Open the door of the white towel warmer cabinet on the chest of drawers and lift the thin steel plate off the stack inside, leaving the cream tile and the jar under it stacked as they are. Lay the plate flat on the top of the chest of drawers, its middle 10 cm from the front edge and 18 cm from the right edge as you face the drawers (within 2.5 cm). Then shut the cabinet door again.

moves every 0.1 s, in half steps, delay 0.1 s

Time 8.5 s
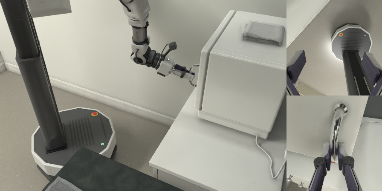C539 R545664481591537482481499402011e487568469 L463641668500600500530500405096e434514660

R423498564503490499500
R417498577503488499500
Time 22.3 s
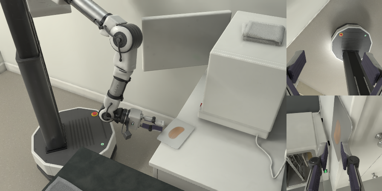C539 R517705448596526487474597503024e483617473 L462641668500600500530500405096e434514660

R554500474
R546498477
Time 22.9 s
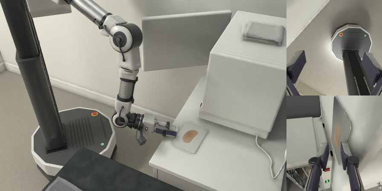C539 R528706443596526488474597503023e483617473 L463641668500600500530500405096e434514660

R480488511
R462480526499498502500
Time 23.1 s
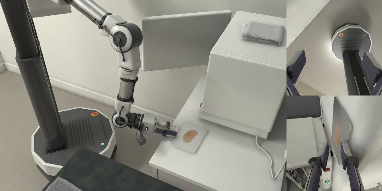C539 R528706443596526487474597503024e483617473 L462641668500600500530500405096e434514660

R444478553493490506500
R438480579485482511500
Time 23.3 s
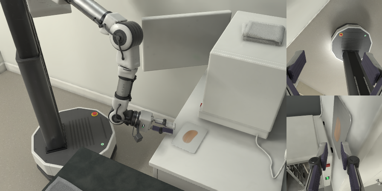C539 R524704446596527488473596502024e484615472 L463641668500600500530500405096e434514660

R436482599480476513500
R438486605477474514500
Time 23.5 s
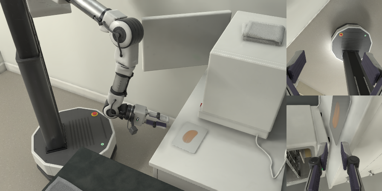C539 R517702455595531492469595495024e484611470 L462641668500600500530500405096e434514660

R438488606477472514500
R437488608476472516500
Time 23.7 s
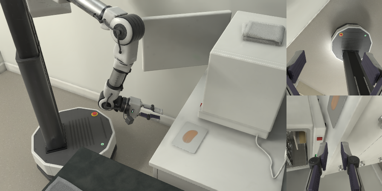C539 R511701466593536498464592484024e485608470 L462641668500600500530500405096e434514660

R437488608476472516500
R437488608477472514500
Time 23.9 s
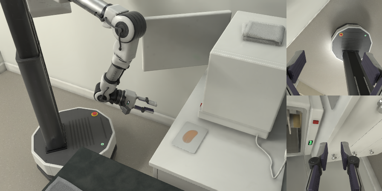C539 R505700476591541503461588473024e487606472 L463641668500600500530500405096e434514660

R441486610478470513500
R444482613476470512503
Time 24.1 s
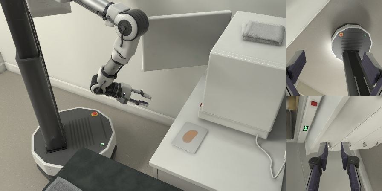C539 R499699487588546508459583463024e489606475 L462641668500600500530500405096e434514659

R451478612472470510500
R454474613471472508500
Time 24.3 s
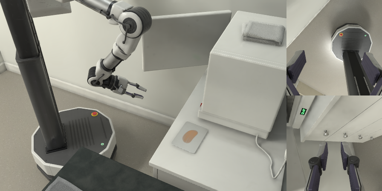C539 R494697498585551512460578452027e492606480 L462641668500600500530500405096e434514659

R463470614471470503500
R468468612470470499500
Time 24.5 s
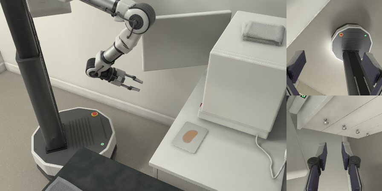C539 R490694509582555515463571440027e496607490 L462641668500600500530500405096e434514659

R476466609469472496500
R483462607471472492500
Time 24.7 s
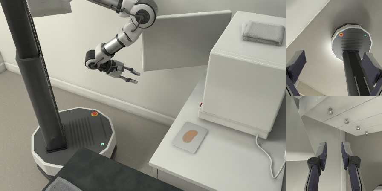C539 R487691520581556517470564430027e499608504 L463641668500600500530500405096e434514659

R488460605471472491500
R492460600470472490500
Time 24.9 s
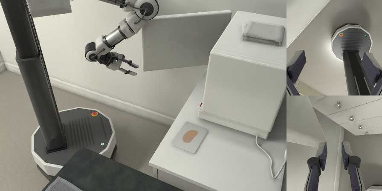C539 R486687531580556519479557421027e501607522 L463641668500600500530500405096e434514659

R494458601470474490500
R494458595470474488500
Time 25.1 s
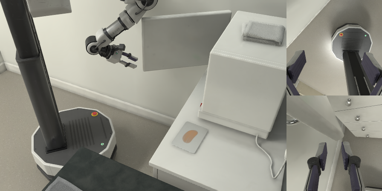C539 R485683541580556521489548413027e500604541 L462641668500600500530500405096e434514659

R500456580469478485500
R511456558468482483500
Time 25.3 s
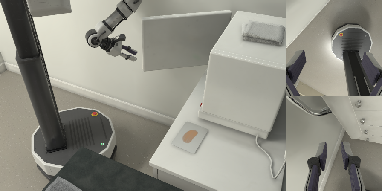C539 R485678552581555522501537407027e491596568 L462641669500600500530500405096e434514659

R522454531469486481500
R530456506468490478500
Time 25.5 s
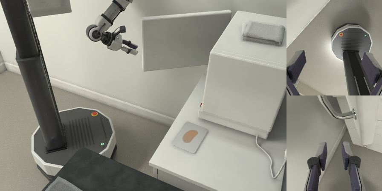C539 R487675556582552521506528404027e488593574 L462641669500600500530500405096e434514659

R533458492468494477500
R534460490471496475500
